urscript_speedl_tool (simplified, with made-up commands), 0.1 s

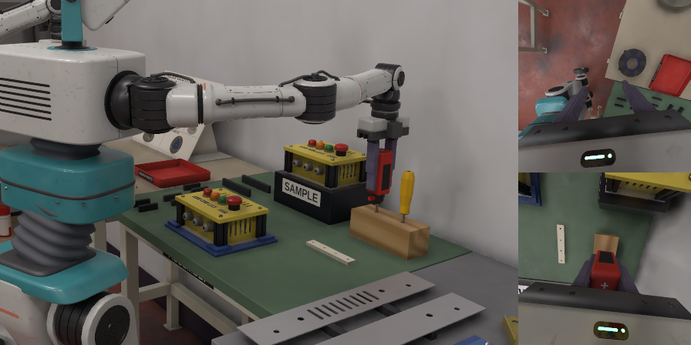R 306 454 1532, 1 100 1, 81 -1 59, 42. L -509 319 1756, 0 100 0, 50 0 87, 84. Base. Camera 598, 1 27 96, 100 -3 0

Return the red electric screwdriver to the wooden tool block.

right: speedl(in_tool([0.000, 0.000, 0.000, 0.00, 0.00, 0.00]), a=5)
right: rq_move(135)
left: speedl(in_tool([0.000, 0.000, 0.000, 0.00, 0.00, 0.00]), a=5)
left: rq_move(88)
set_base([0.000, 0.000, 0.00])
